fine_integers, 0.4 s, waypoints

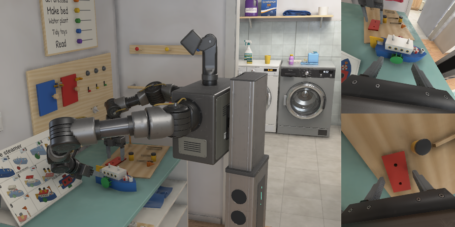R 659 -147 38, 0 0 -100, -100 -4 0, 75. L 530 181 103, -13 -83 -53, -99 15 0, 76. Base. Camera -526 1385 792, 46 -85 -26, -88 -48 -2
65874,-14719,3781,22692,-21724,-48,7544,52951,18085,10263,14675,-17066,8040,7633,0,0,0

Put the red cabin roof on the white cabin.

65885,-14647,2166,22716,-21725,-11,7544,52909,18070,10272,14672,-17068,8042,7633,0,0,-2
